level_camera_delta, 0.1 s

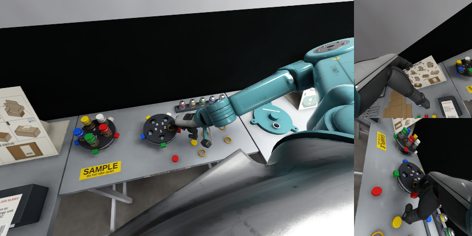R 26 501 286, 0 100 1, -86 -1 51, 30, tips 16 16 107, 16 78 107, 6 43 74. L -509 60 90, 0 100 0, 52 0 -86, 96, tips 15 12 123, 21 -106 124, 4 -106 125. Base. Head -31 54. Camera 588, 0 81 59, 100 0 0

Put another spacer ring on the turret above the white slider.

R538517475500488499499t500500500i500500500m500500500 L500500500 B500500500 E501500
